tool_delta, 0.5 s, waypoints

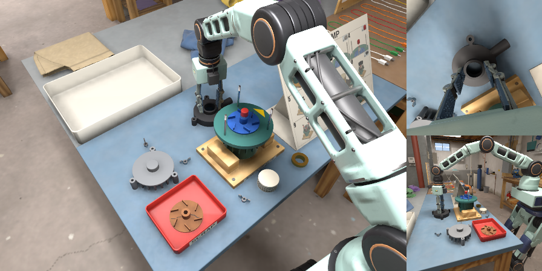R 3 673 710, -1 100 0, 96 1 28, 50. Base. Camera 724, -2 76 65, 100 3 0

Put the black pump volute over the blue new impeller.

R472506319500500500489
